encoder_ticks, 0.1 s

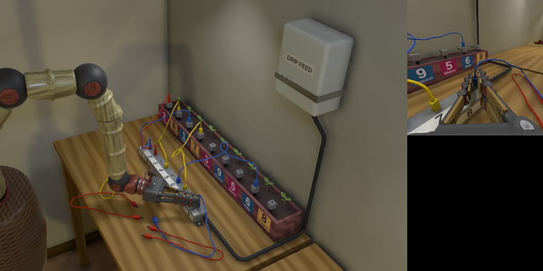R joints -5 43 41 93 -147 79 -1, 717 -84 69, 88 -46 -14, -46 -89 0, 11. Torso joints 261. Base. Camera 344 -1210 1141, 28 78 -56, 95 -31 3
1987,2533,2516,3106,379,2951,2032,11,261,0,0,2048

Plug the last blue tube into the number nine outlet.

1987,2541,2517,3099,378,2948,2033,0,261,0,0,2048
